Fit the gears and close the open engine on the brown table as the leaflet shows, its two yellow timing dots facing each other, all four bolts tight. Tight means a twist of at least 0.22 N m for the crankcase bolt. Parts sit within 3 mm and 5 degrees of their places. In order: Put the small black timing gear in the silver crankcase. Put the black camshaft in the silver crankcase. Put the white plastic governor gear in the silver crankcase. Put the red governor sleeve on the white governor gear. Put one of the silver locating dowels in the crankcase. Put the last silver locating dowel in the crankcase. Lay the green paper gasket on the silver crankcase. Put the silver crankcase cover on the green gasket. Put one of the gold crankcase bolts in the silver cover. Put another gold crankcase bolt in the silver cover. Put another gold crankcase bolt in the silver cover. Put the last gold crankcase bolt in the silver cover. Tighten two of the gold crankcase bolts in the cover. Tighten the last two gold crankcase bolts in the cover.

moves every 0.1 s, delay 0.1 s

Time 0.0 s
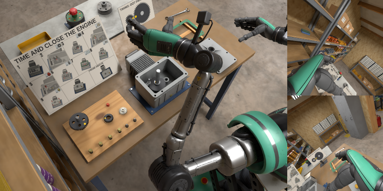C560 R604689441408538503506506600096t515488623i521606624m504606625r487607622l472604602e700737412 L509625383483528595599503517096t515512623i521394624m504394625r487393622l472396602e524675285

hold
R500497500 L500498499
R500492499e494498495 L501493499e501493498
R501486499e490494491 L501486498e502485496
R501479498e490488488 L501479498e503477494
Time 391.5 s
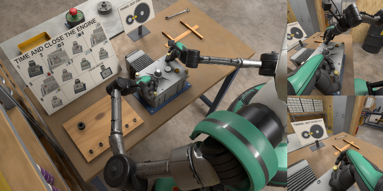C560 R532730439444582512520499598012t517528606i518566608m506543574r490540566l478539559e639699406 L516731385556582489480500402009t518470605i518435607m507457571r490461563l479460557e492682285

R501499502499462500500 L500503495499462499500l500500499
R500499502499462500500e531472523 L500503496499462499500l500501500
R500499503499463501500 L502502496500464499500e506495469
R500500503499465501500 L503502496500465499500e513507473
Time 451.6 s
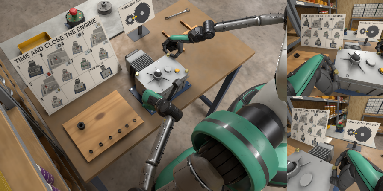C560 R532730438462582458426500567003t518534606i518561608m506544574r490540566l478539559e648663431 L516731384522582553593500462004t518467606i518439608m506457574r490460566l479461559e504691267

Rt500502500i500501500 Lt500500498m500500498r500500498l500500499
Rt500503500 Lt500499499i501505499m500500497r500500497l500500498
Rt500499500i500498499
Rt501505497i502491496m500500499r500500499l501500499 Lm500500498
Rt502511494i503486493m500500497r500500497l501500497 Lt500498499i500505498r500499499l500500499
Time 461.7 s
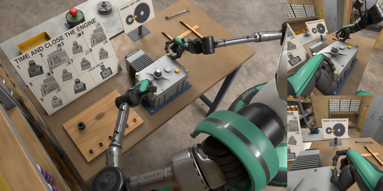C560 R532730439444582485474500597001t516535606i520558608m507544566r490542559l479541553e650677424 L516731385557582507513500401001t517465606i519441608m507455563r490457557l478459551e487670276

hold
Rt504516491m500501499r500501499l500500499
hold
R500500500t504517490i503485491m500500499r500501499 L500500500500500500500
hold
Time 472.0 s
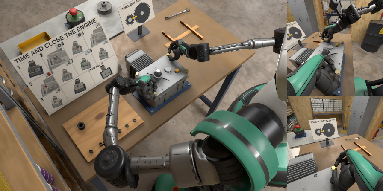C560 R533730439443582500501500600004t517533606i519559609m506545563r490543556l478542551e645683421 L516731385553582480466499406004t519467607i518441608m507455563r490457556l478458551e487673292

Rt501496500i499506499m500500506r500497504l501497503 Lt499504500i499494500m500501505r500502505l501502503
Rm500500506r500498506l501499505 Li499495500m500502507l501503504
Rm500500506l500500503 Li499497500m500501507r500502509l500501504
R500500500500499500500m500499505r500499503l500500502 Li500499500m500500506r500500508l500500503
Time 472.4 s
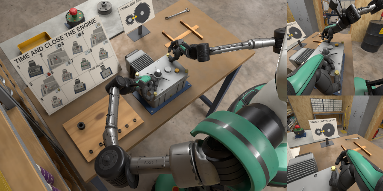C560 R533730439443582501501500600011t517528606i518566608m506544570r490540562l478539556e645683421 L516731385553582480466500406011t518471607i517434608m507457570r490460561l478460555e487673292

R498500500500493500500r500500502l500500502 L502501498500495500500r500500508l500500503
R497500500500487500500m500500502r500500502 L503502495500488499500i500501500r500500506
R498500500500483500500r500500502l501500502 L503503494499482499500r500500504l500500502
R499500500500482500500r500500502 L501503495499480499500m500500501r500500503
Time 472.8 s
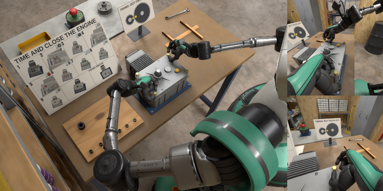C560 R532730439443582494489500599011t518528606i518566608m506543574r490540564l478539558e646682422 L516731385555582487476500403011t518472607i517434608m507457573r490460570l478460558e487673288

R500500501500482500500l501500502 L501503496499480500500r500499501l501500501
R500500501500482500500 L500503497499480500500r500499500
R499500501499482500500 L500503498499480499500r500500498
R499500502499483500500 L500503498499480499500l500501500
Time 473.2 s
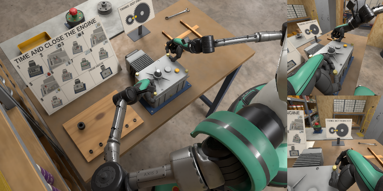C560 R532730438447582480465500594011t518528606i518566608m506543574r490540566l479539560e650677424 L517731384556583502503500400011t518472607i517434607m507457574r490459572l479460559e486670279

R500499502500488500500 L500502498500480499500r500500497
L500502497500481500500r500500497
L501502497499481499500
R500500499 L501502497499480499500i500499502r500500498
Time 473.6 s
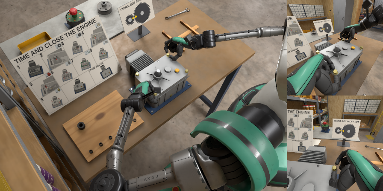C560 R532730438450582473452500588011t518528606i518566608m506543574r490540566l479539560e651674425 L517731384554582517529500404011t518472607i518435607m507457574r490459568l479461559e486667273

L501502498500480500500
L501502498500480500500r500501498
L501502498499480500500i499499501e508513491
Re499497502 L501502498499480500500
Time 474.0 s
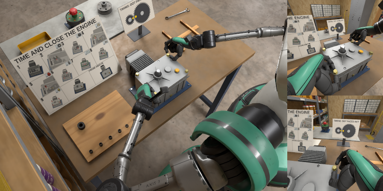C560 R532730438450582473452500588011t518528606i518566608m506543574r490540566l479539560e652674425 L517731384547582532557500418011t518472607i518434608m507457574r490460566l479461559e490671267

L501503499500480500500
L500503499500480500500i499500501
L500503498500480500500
L500502498499480499500
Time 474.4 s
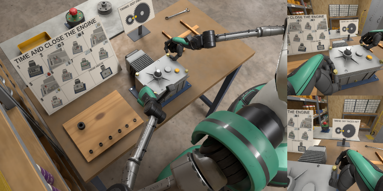C560 R532730438450582473452500588011t518528606i518566608m506543574r490540566l479539560e651673426 L517731384538582543574500433011t518472607i518435608m507457574r490460566l479461559e493676266

L501503499499480499500
L501503499499480500500
L502503499500480500500i499498500
L501503498500481500500
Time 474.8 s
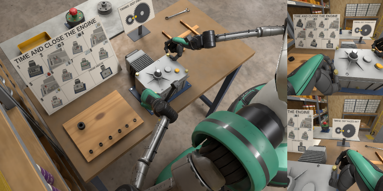C560 R532730438450582473452500588011t518528606i518566608m506543574r490540566l479539560e651673426 L517731384526582551589500455011t518472607i517435608m507457574r490460566l479461559e497683267

L501502499500486500500
hold
Li499499501
L500501500499500499500
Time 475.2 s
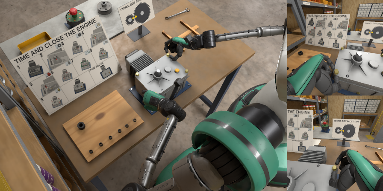C560 R532730438450582473452500588011t518528606i518566608m506543574r490540566l479539560e651673426 L517732384517582555595500470011t518472607i517434607m507457574r490460566l479461559e502690270

hold
hold
hold
R500500500500502501500 L500501501500505500500e494492499
